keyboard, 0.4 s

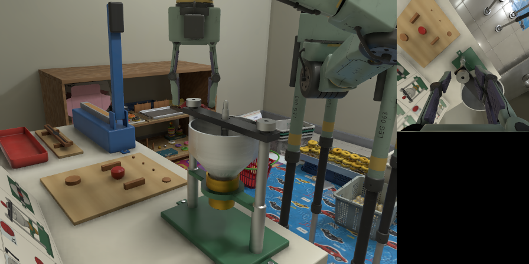R -7 120 574, 0 100 0, 100 0 -1, 50. Camera 1158, 0 31 95, 100 -1 0

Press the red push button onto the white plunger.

> r2 q16
